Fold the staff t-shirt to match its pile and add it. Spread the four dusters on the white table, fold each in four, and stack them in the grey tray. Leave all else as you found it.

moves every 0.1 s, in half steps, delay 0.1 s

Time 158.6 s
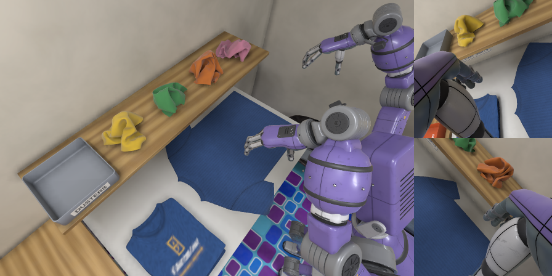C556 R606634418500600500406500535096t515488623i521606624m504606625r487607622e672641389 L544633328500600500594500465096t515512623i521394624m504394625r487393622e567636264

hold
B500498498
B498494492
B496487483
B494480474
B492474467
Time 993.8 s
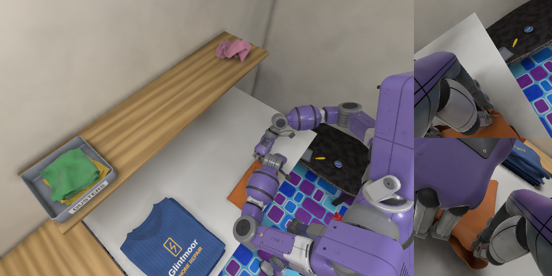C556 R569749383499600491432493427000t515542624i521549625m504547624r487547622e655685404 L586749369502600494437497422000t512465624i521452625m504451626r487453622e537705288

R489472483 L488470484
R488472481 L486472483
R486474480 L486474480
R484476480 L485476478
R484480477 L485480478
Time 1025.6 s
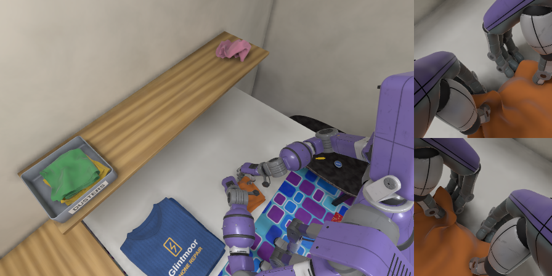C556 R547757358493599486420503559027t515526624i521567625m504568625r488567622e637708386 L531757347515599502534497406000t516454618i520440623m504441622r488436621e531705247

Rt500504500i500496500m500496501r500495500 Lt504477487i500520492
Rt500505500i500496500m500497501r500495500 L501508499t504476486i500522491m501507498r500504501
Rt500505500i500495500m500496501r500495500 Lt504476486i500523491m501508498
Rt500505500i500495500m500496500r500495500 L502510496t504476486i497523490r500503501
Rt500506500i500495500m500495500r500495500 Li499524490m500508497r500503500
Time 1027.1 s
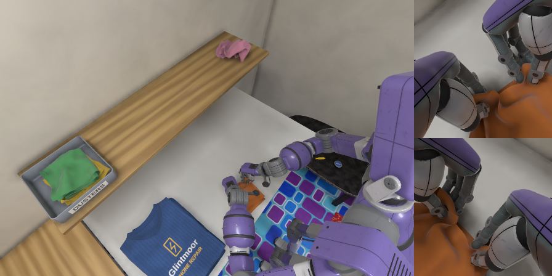C556 R547757358493599486419503559004t515533625i522550625m504553626r487547622e637708386 L531758347515599503534497406000t515451619i521440625m503445623r488447621e531705247

Rt502522493i498490496m501495497 Lt505473483
Rt504537483i497480490m501491494
Rt506546473i497474485m501487492 Lm502510496r500501500
Rt506545474
L502508496
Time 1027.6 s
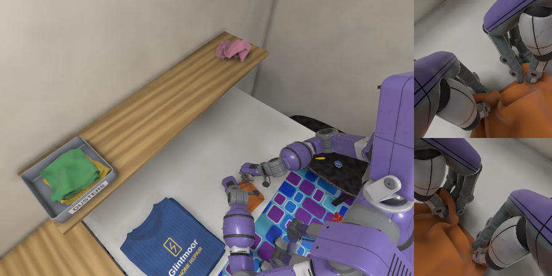C556 R547757358493599486419503559000t515537625i521550625m504550624r487547622e637708386 L531758347515599503534497406000t516451620i523440626m503446623r488447621e531705248

hold
R501510499
Lt504472482
R503508500 L500510497
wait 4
L500508497
hold
hold
L500510497
hold
L500510497499500499500
hold
hold
R500504500 L500504497
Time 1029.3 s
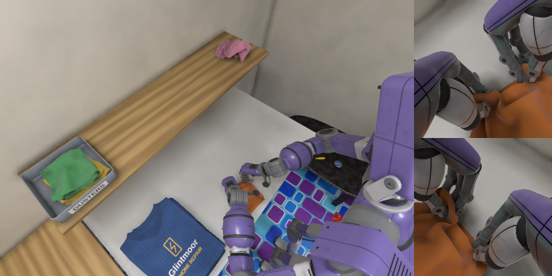C556 R547757358493599485420503559000t515538624i521550626m505551625r487547622e637708386 L531757347515599503534497406000t517451620i523440626m505446624r488448621e531705247

R500496500 L502496496
R501484501500498500500 L500484497499498499500
R500472503500496500500 L500470500i496528487r500501500
R497462503504496502500t505537480i497476488m500490495 L500460500501496501500t503477487i497524490m500508496
R496456504507494504500t504531485i498480490m500492496 L499454499507494504500t502484492i497519492m500506497
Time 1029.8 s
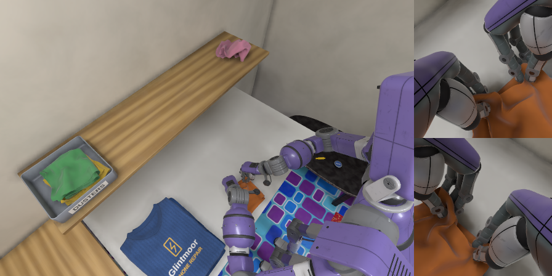C556 R547753358494599485419504558000t515538624i521551626m505551624r487547622e637708387 L532753346516599502535496406000t517451620i523440626m505446624r488448622e530704247

R494452506508492506500t503523491i498485494m499494498 L497452500508492506500t501491497i498515495m500504499
R493450507508490506500t503522492m499495498 L496452501507490507500t502489496i500517494
R488446508508490509500e491476520 L493446504508490509500t501491496i498516494
R487448510508490509500t504523491m500495498 L490446504510490510500t501490496r500501500
R483446511510488510500 L486446505510490510500
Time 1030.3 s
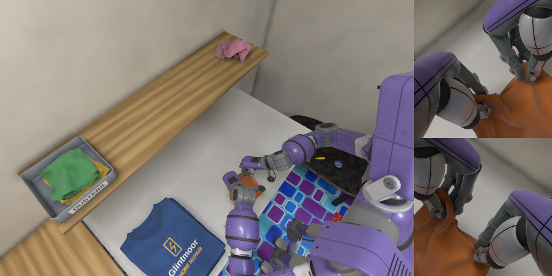C556 R544740360488599492415494552000t513537625i518551626m504550625r487547622e636703391 L530740347509599511542506409000t516452621i522440626m504446625r488449622e529703245

R481450509510490507500 L486450505508490509500
R487468510507494504500t504526489i501483493m501494497 L490468504
R496488504t504525490i501484493m501495497 L496488501501496501500
Ri500483493
R500500500t503524491i498485494
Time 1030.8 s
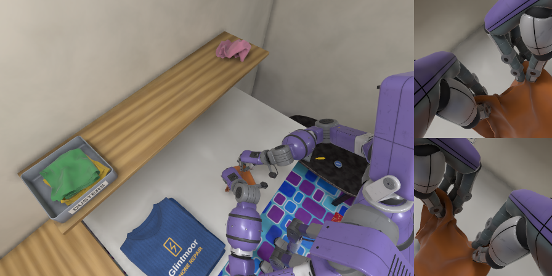C556 R541732362484599497412487546000t515537625i523549625m504549624r487547622e634699393 L528732348504599516547512413000t516452621i521440626m504446625r488450622e528702245

hold
hold
Rt506529488i502483493m501494497 Lt502485493i499519493m500506497
Rt507533485i502480491m501493496 Lt502481490i499521491m500507496
Rt507537481i500478489m501491495 Lt503478488i499524490m501508496
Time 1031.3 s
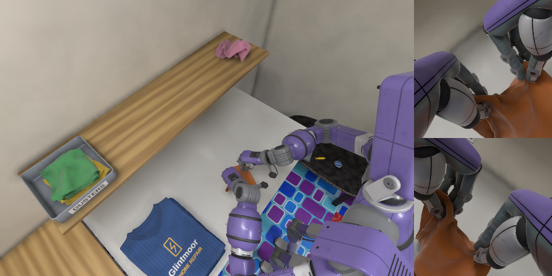C556 R541732362484599497412487546000t513537625i519549625m504549624r487547622e634699393 L528732348503599516547512413000t516452621i521440626m504446625r488450622e528702245

Rt504529487i499483492m501494497 Lt501485493i498519493m501506497
Rt503524491i498486494m501497499 Lt502490495i500516494m501504498
Lt502489495i503518494m501504498
Rm500496498 Lr500501500
Ri493489495
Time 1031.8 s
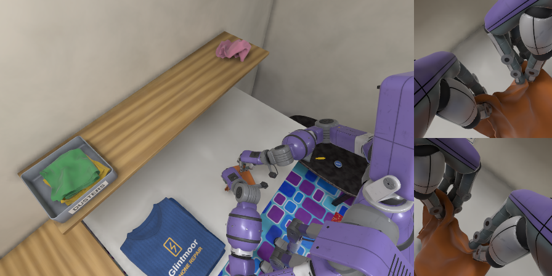C556 R541732362484599497412487546000t515539625i526547625m504549625r487547622e634699393 L528732348503599516547512413000t517453621i520439627m504447625r488450622e528702245

hold
Ri495487494
Rt506522491m501493497
hold
hold
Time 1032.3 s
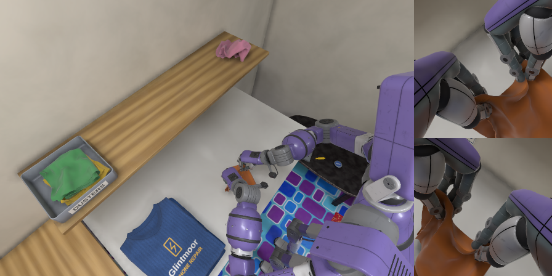C556 R541732362484599497412487546000t513540624i523549625m503550625r487547622e634699393 L528732348503599516547512413000t517453621i520440627m504447625r488451622e528702245

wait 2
R504502504500502500500 L504502507500502500500
R510504510499504501500 L505504514500506500500
R514508517497506500500 L509508521500508500500
R516510523499510499500 L511510529501510499500
R515512524499510499500 L512512530501512499500
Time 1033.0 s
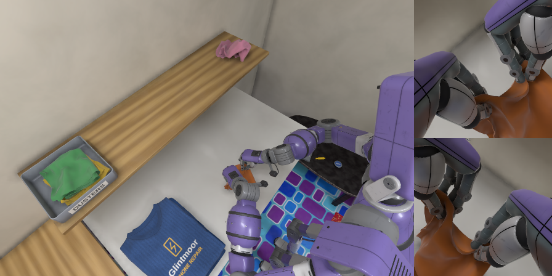C556 R543733365484599496414488549000t513540624i523549625m503550626r487547622e636700394 L529733351504599516544512411000t517453621i520440627m504447625r488451622e528703248

R514512523500510500500 L511514529499512499500
R516516523499512499500 L511514529499510499500
R515516522499512499500 L508514528500510500500
R512518522497510500500e515498505 L509518527499510499500
R511520520499510499500e514496503 L506520527499510499500
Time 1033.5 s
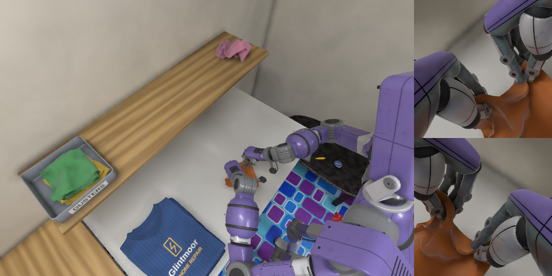C556 R547736371484599497419489558000t513540624i523549625m503550626r487547622e641701394 L532737359507599515534511407000t517453621i520440627m504447625r488451622e529704255

R512522522499510499500e514500500 L506520527499510499500
R509522521499510499500 L505522526499510499500
R508524520497510497500 L506524524497510497500
R505522520496510498500 L502522526499510499500
R505524517496510498500 L502522526499510499500
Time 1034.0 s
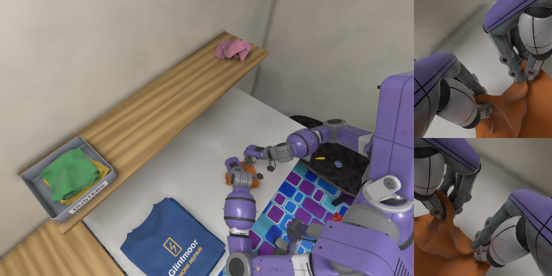C556 R550742376486599496424492565000t513540624i523549625m503550626r487547622e644701394 L533742366510599512526509404000t517453621i520440627m504447625r488451622e529705261

R504526518499510499500 L501526524497508500500
R502524517499508499500 L498524524497508500500
R501526518499508499500 L497526523496508498500
R499524520496508498500 L498524524497508497500
R498524521496508498500 L497522525497508497500
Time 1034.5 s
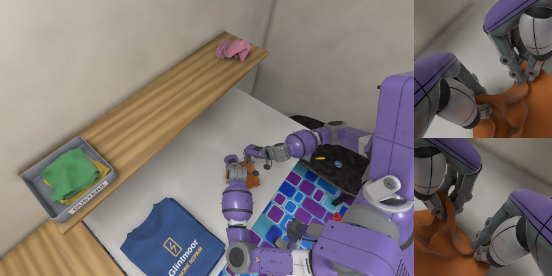C556 R550749381487599495429494571000t513540624i523549625m503550626r487547622e646702393 L533749372511599508518506402000t517453621i520440627m504447625r488451622e530705269

R497520523496506498500 L494520528496506498500e499490534
R495518524496504498500 L492518527496504498500
R494512522496502498500 L494514522
R494510517 L495508518499502499500
R496504510
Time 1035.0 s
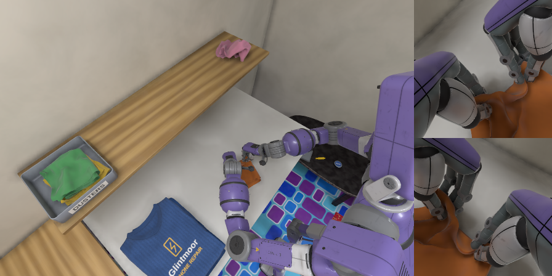C556 R549753386488599491432498574000t513540624i523549625m503550626r487547622e645703393 L532753378514599504514502401000t517453621i520440627m504447625r488451622e531703277

L498500504
R500500500500502500500
hold
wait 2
Lt499495498i500512496m500501499r500496500
Lt498508501i500503498m500494500r500491500
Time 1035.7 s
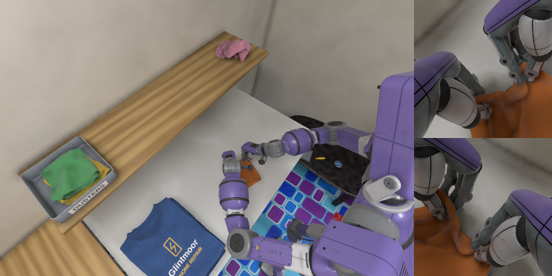C556 R549754387488599491433498574000t513540624i523549625m503550626r487547622e645703393 L532754379514599504514502401000t517453621i520440627m504447625r488451622e531703278

Lt498517503i500497499m500490501r500487501
Lt498517503i500495499m500489501r500491500
Lt499512502m500494500r500493500
Lt499505501
Lt500501500
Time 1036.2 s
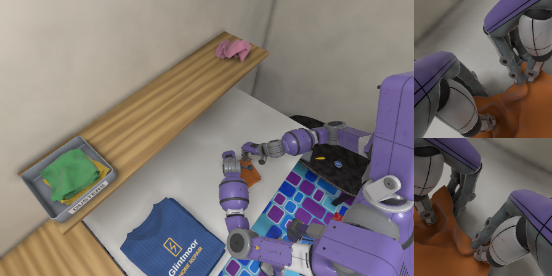C556 R549754387488599492433498574000t513540624i523549625m503550626r487547622e645703393 L532754379514599504514502401019t515470625i521436625m504436625r488438622e531703278

Lr500499500
L500500500503500500500
L500500500504498502500
L499502501506498500500
L498500504507498502500
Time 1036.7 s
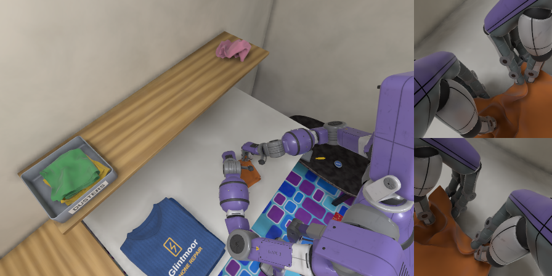C556 R549754387488599492433498574000t513540624i523549625m503550626r487547622e645703393 L532754379513599506515504401020t515471625i521435625m504436625r488435622e531703278

L497502508507500502500
L496502510507500502500
L494502514508498500500
L494502517508498500500
L494502520507500502500
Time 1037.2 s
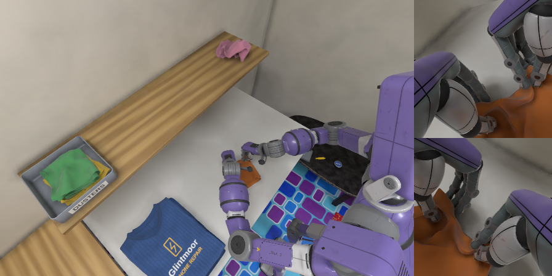C556 R549754387488599492433498574000t513540624i523549625m503550626r487547622e645703393 L530754382512598513516511402020t515471625i521435625m504436625r488435622e532705277

L492502521506500500500
L492500521
L494496520
L495488515501500501500
L497482511
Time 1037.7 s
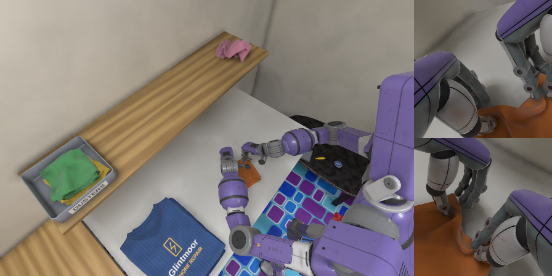C556 R549754387488599492433498574000t513540624i523549625m503550626r487547622e645703393 L529754387512598516516514402020t515471625i521435625m504436625r488435622e533704281

L498472504
L500464494
L492460474497510503500
L484462454493522504500
L482466443491528505500
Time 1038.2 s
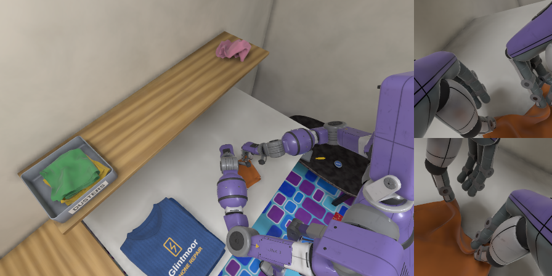C556 R549754387488599491433498574000t513540624i523549625m503550626r487547622e645703393 L528746385511598515511514402020t515471625i521435625m504436625r488435622e530702280

L483472439490528504500
L486482439490528504500
L487490437491526505500
L490496435493526504500
L492498430493526504500
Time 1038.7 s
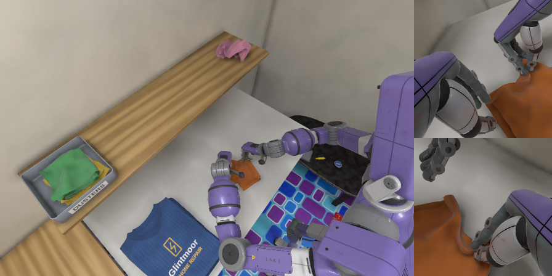C556 R549754387488599491433498574000t513540624i523549625m503550626r487547622e645703393 L524740368508600505486506401020t515471625i521435625m504436625r488435622e523696270

L493500432493524504500
L495500433493524504500
L499500443494520503500
L500500459496514501500e492486472
L501500477
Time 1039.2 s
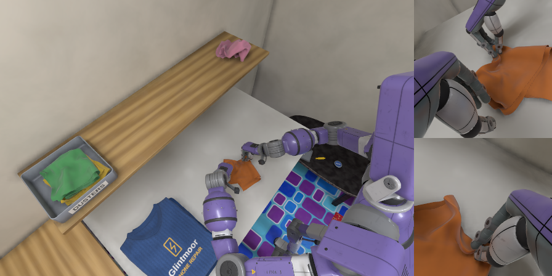C556 R549754387488599491433498574000t513540624i523549625m503550626r487547622e645703393 L522740352505600499467500406020t515471625i521435625m504436625r488435622e520693259

hold
hold
hold
L501502504500494500500t500503500i500497500m500497500r500497500
L504502507501488499500
L508504512501478499500
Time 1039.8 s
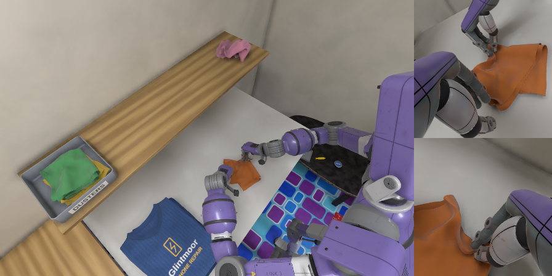C556 R549754387488599492433498574000t513540624i523549625m503550626r487547622e645703393 L522740350505600498467500406021t515471625i521435625m504435625r488435622e520691257

L508504514503472500500
L510506516503468500500
L508508514501468499500
L507512513501468499500
L508512514503468500500
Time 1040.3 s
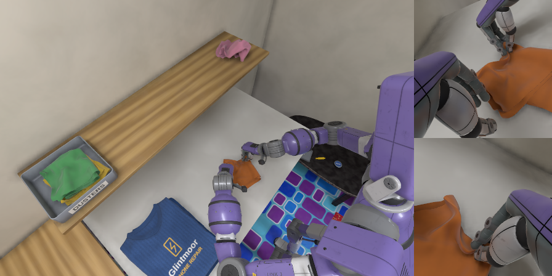C556 R549754387488599492433498574000t513540624i523549625m503550626r487547622e645703393 L524742354506600501490501400026t515474625i521433625m504433625r488432622e521694256

L508516514503468500500
L507514513501468499500
L507518510500468500500
L508518512500468500500
L508520512503470500500
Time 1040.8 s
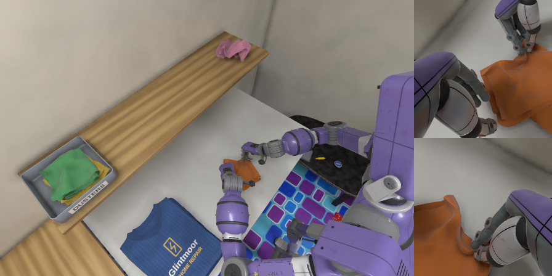C556 R549754387488599492433498574000t513540624i523549625m503550626r487547622e645703393 L526745357506600504519503402026t515474625i521433625m504433625r488432622e525700257

L505522511503474500500
L507530510500478500500
L505532509499480501500
L504532507500484500500
L503522506500488500500
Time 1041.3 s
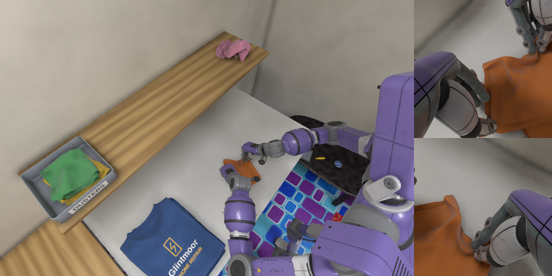C556 R549754387488599492433498574000t513540624i523549625m503550626r487547622e645703393 L528752360505600506541503409026t515474625i521433625m504433625r488432622e531707260

L501514501
hold
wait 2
L501502501
L501506501
L501508501
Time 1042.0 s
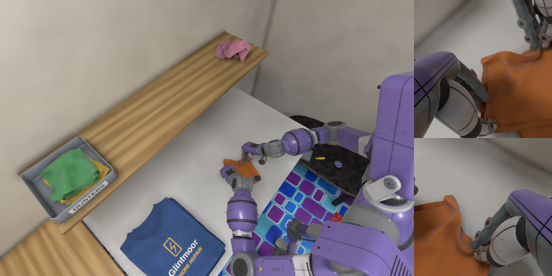C556 R549754387488599492433498574000t513540624i523549625m503550626r487547622e645703393 L528755361505600506546503411026t515474625i521433625m504433625r488432622e533709261

L500508500
L500508500
L500508500
L500508500
L500508500
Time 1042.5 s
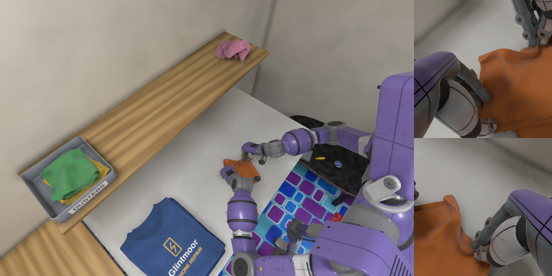C556 R549754387488599492433498574000t513540624i523549625m503550626r487547622e645703393 L528757361505600506546503411026t515474625i521433625m504433625r488432622e534710261

L500510500
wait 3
L501508499t501499500
hold
hold
Lt501497500i500502500m500502500r500503500
Lt501495500i500505500m500504500r500505500
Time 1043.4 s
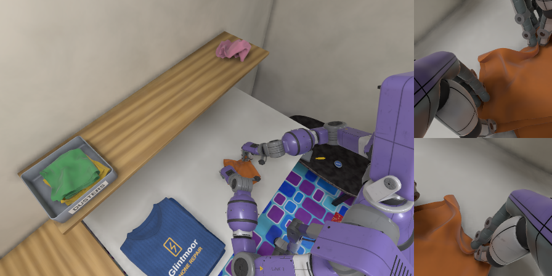C556 R549754387488599492433498574000t513540624i523549625m503550626r487547622e645703393 L529757361505600506546503411026t515474624i521433625m504433625r488432622e534710261

Lm500504500r500505500
Lt500495500i500505500m500504500r500505500
Lt500496500i500505500m500504500r500505500
Lt500495500i500505500m500504500r500505500
L499506499t500495500i500506500m500505500r500505500
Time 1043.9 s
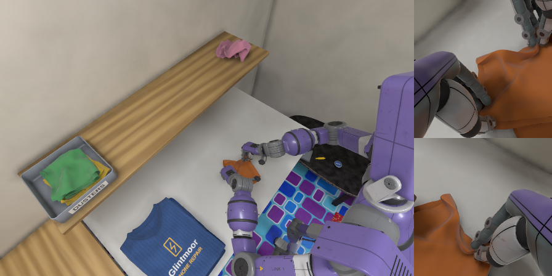C556 R549754387488599492433498574000t513540624i523549625m503550626r487547622e645703393 L529757361505600506546503411015t515470625i521439626m504439625r488440622e534710261

L499508499t500494500i500506500m500505500r500505500
Lt500494500i500506500m500505500r500505500
Lt500494499i500507499m500505500r500506500
Lt500493499i500507499m500505500r500506500
Li500507499m500505500r500506500
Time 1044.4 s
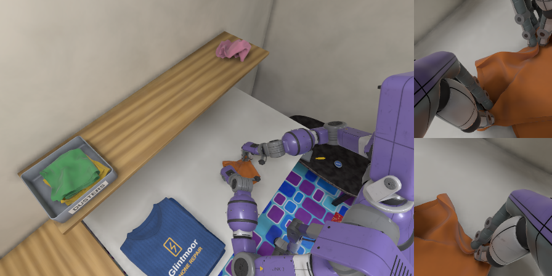C556 R549754387488599492433498574000t513540624i523549625m503550626r487547622e645703393 L529757361505600506546503411003t515464625i521447626m504446625r488449622e534710261

Lt500499500m500505500
Lm500506499
L500508497t501489497i499506498m500503499
Lt503471489i498515494m501506496
Lt506458478i497524488m501511493
Lt507455473i497527485m501512492
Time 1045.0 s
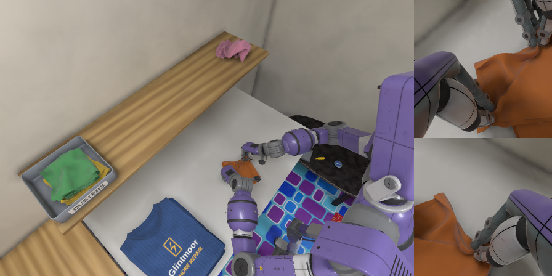C556 R549754387488599492433498574000t513540624i523549625m503550626r487547622e645703393 L529757361505600507546504411000t515464625i521450626m504450625r488453622e534710261

L499508499t507455473m501512493
hold
hold
L499508499t507456473i496528484m502511494
hold
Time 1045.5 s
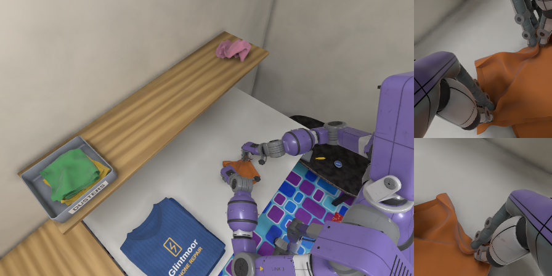C556 R549754387488599492433498574000t513540624i523549625m503550626r487547622e645703393 L529757361505600507546503411000t515461624i521449626m503452624r488454622e534710261

Lm502511494
hold
hold
hold
hold
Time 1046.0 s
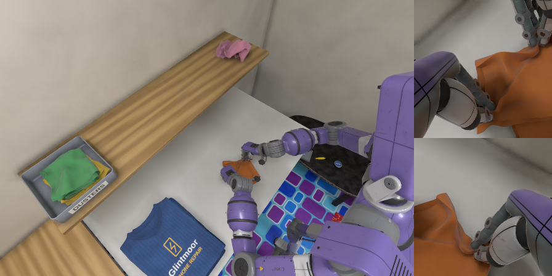C556 R549754387488599492433498574000t513540624i523549625m503550626r487547622e645703393 L528757361505600507546504411000t515461624i522450626m504453624r488454622e534710261

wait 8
L501498499
L503496497499498501500
L503488497499496501500
L507480496500494500500
L510474496500494500500t507456474
L513478493500494500500
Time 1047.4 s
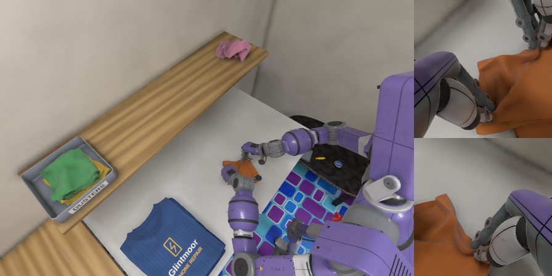C556 R549754387488599492433498574000t513540624i523549625m503550626r487547622e645703393 L529755361505600506548503412000t514460624i522450626m504453624r488454622e534710261

L517478492500494500500
L516482490500494500500
L511488495t508467478i496522487m502512493
hold
L501500499
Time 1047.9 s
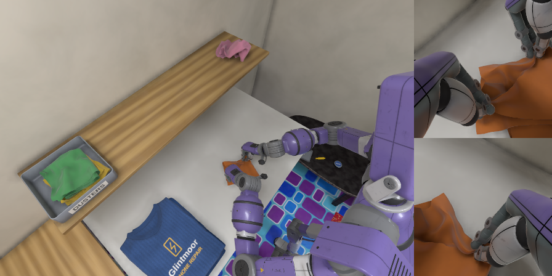C556 R549754387488599492433498574000t513540624i523549625m503550626r487547622e645703393 L533750359504600507552504415000t513450621i521455624m503451625r488454622e535710260

R500500500 Lt507469479
L500500500m502514492
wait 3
L493506501500502500500
L486514500500506500500
L483518500499508501500
L486520500500508500500
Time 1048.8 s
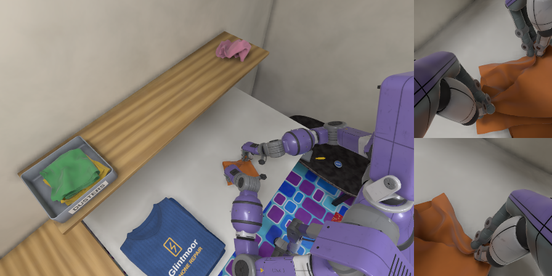C556 R549754387488599492433498574000t513540624i523549625m503550626r487547622e645703393 L532751359504600506550503414000t514449621i522454624m504451625r488454622e535710260

L492516500500506500500
L493514498
L497506500501502501500
hold
hold
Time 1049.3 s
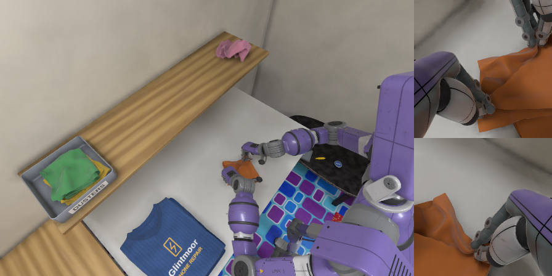C556 R549754387488599492433498574000t513540624i523549625m503550626r487547622e645703393 L529755359504600506546503411000t514449621i522454624m504451625r488454622e534710259

Lr500499500
R500498500t503514494i497493497m501499498r500505501 L500498500t505481488i497514492m501506495r499494500
Rt502500499i499505500m501508500r500512501 Lt502505500i499495500m500492499r500489500
R500496500t502490500i498515500m501514500r500516501 Lt501523504i501481502m501483501r499478502
R501496501t503487500i499518501m500514500r500510499 L500496500t501528505i500482502m501484501r500484500
Ri499514500r500508499 Lt503531505i500484502m501485501
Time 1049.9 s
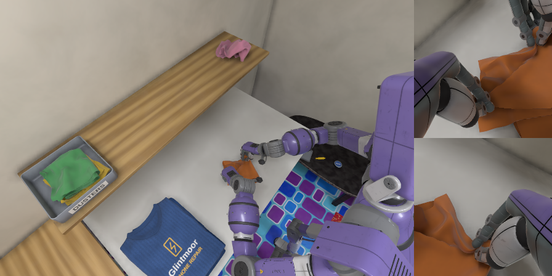C556 R549753387488599492433498574002t514539624i522554625m504557625r487558622e645703393 L529754359504600506546504411000t513450619i522451624m503444625r487442622e534710259

R500496500t500495500i499504499 L499494499t501513501i499493500m500495500
R500496500i500499499 L499496499t500501500m500499500
R499494501m500499500 L499494499
R500492503m500499500 L499492499
R499488501 L499488499m500501500
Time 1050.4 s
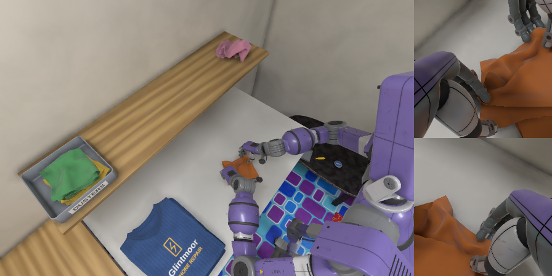C556 R549752387488599492433498574023t515528624i521566625m504566625r487565621e645702393 L529753359504600506546504411028t515475625i521433626m504432626r487432622e534709258

R501486501 L499486499
R501482501 L497482497
R500478503 L497478497
R498476504 L497476497
R501476504 L497476497
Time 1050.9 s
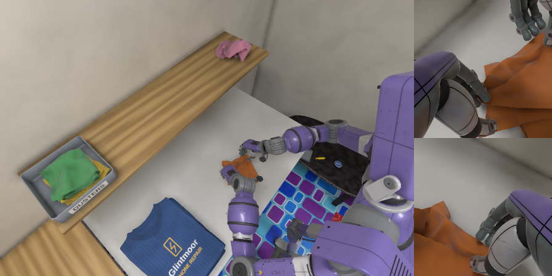C556 R549748388488599492433498574022t515528624i521565625m504565625r487565621e645701394 L529749358504600506546504411026t515474625i521433626m504433626r487432622e532708258

R501484501 L497484497
hold
hold
hold
R497498497500494497500 L499498496499502499500
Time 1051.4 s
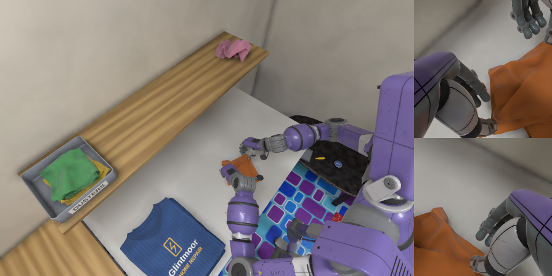C556 R549745388488599492433498574022t515528624i521565625m504565625r487566621e645700395 L528746358504600506546504411026t515474625i521433626m504433626r487432622e531707258

R494494494500486497500 L495492489499504499500
R492492488501478499500 L491488481501506499500
R489490483503474497500 L488486476501508499500
R489488477503470497500 L485486473501510499500e481476468
R488490476503470497500 L484486474500510497500
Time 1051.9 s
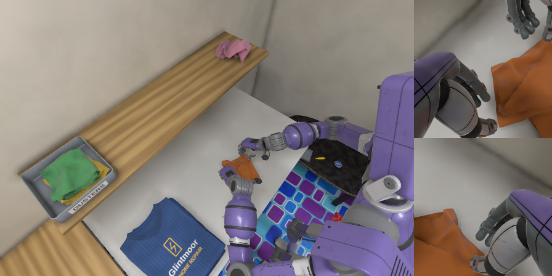C556 R547743385492599491422499562022t515528624i521565625m504565625r487566621e644698396 L526743353505600506542503409026t515474625i521433626m504433626r487432622e530705254

R486492477503470497500e488482511 L484488471500510497500
R485494476502470496500 L484490471501510499500
R486496477500470497500 L481494471500510500500
R485498473501470499500 L478496471499510499500
R487500471503470500500 L478496471500508497500
